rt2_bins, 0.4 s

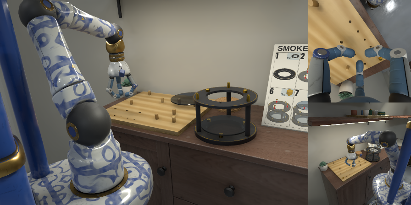R 328 316 104, 0 0 -100, -64 77 0, 24, tips 0 -20 132, 18 11 133, -17 10 133. Base. Camera -160 -634 431, 53 78 -33, 81 -58 -9

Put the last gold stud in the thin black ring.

0 98 187 105 128 127 128 211 128 128 128 128 128 128 128 128 128 128 128 128
